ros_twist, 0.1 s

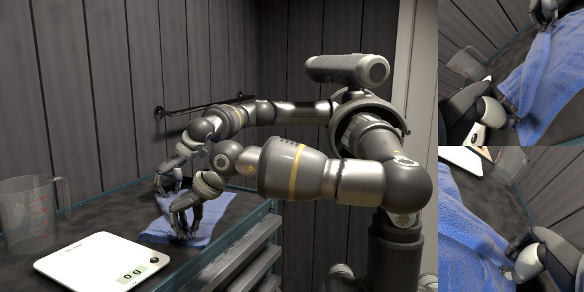R 693 256 980, 0 0 -100, 90 44 0, 19, tips 13 23 105, 18 54 105, 3 54 105, -10 55 102, -23 58 92. L 556 490 987, 0 0 -100, -100 9 0, 0, tips 11 -30 106, 14 -44 106, 2 -43 106, -10 -39 102, -23 -40 92. Camera 308 1177 1353, 24 -94 -23, -97 -24 -2

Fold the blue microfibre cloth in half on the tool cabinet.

right_twist: {linear: {x: 0.014, y: 0.005, z: 0.001}, angular: {x: 0.00, y: 0.00, z: 0.00}}
right_gripper: {position: 0.010}
right_thumb: {thumb_x: 0.000, thumb_y: 0.016, thumb_z: 0.000}
right_index: {index_x: 0.000, index_y: -0.020, index_z: 0.000}
right_middle: {middle_x: 0.000, middle_y: -0.016, middle_z: 0.000}
right_ring: {ring_x: 0.000, ring_y: -0.016, ring_z: 0.000}
right_little: {little_x: 0.000, little_y: -0.015, little_z: 0.000}
left_twist: {linear: {x: 0.000, y: 0.000, z: 0.000}, angular: {x: 0.00, y: 0.00, z: 0.00}}
left_gripper: {position: 0.000}
left_thumb: {thumb_x: 0.000, thumb_y: 0.000, thumb_z: 0.000}
left_index: {index_x: 0.000, index_y: 0.000, index_z: 0.000}
left_middle: {middle_x: 0.000, middle_y: 0.000, middle_z: 0.000}
left_ring: {ring_x: 0.000, ring_y: 0.000, ring_z: 0.000}
left_little: {little_x: 0.000, little_y: 0.000, little_z: 0.000}
